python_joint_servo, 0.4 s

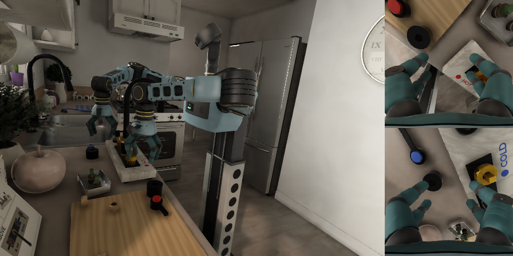R joints 111 38 -116 94 -74 77 79, 503 -175 120, -1 0 -100, -88 48 1, 66, tips 19 -41 131, 19 41 131, -19 41 131, -19 -41 131. L joints 108 46 -108 114 -80 80 14, 430 151 123, 0 -1 -100, 63 -78 1, 66, tips 18 41 131, 19 -41 131, -19 -41 131, -19 41 131. Torso joints 754. Base. Camera 677 818 412, -54 -81 -24, -84 53 9
right.servo_j([1.939, 0.672, -2.023, 1.643, -1.289, 1.344, 1.379])
right.gripper.move(0.066)
right.move_thumb(0.019, -0.041, 0.131)
right.move_index(0.019, 0.041, 0.131)
right.move_middle(-0.019, 0.041, 0.131)
right.move_ring(-0.019, -0.041, 0.131)
left.servo_j([1.886, 0.802, -1.882, 1.984, -1.404, 1.398, 0.241])
left.gripper.move(0.066)
left.move_thumb(0.018, 0.041, 0.131)
left.move_index(0.019, -0.041, 0.131)
left.move_middle(-0.019, -0.041, 0.131)
left.move_ring(-0.019, 0.041, 0.131)
torso.move(0.754)
base.move(0.000, 0.000, 0.000)

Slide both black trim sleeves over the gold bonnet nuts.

right.servo_j([1.806, 0.590, -2.024, 1.426, -1.326, 1.291, 0.855])
right.move_middle(-0.019, 0.042, 0.131)
left.servo_j([1.918, 1.018, -2.011, 2.084, -1.488, 1.361, 0.837])
